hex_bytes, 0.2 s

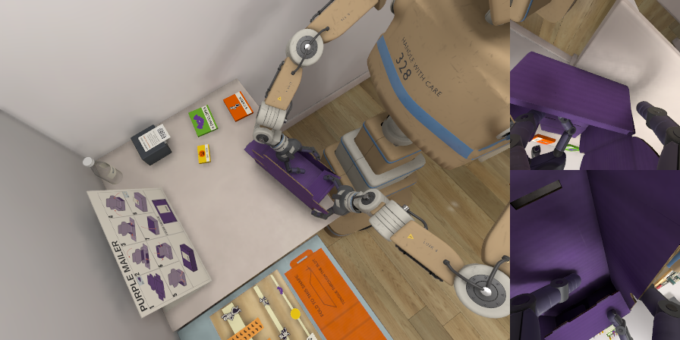R 122 944 345, 64 72 -28, 74 -49 46, 49, tips 0 -25 143, 0 41 148. L 153 919 227, -46 83 31, -36 15 -92, 109, tips 0 58 147, 0 -67 146. Base. Camera 971, -7 94 34, 100 7 0

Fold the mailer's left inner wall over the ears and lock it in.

8008008008008008009168008008008008008008368227FF7278EE6BA78380075280D800909807800800800
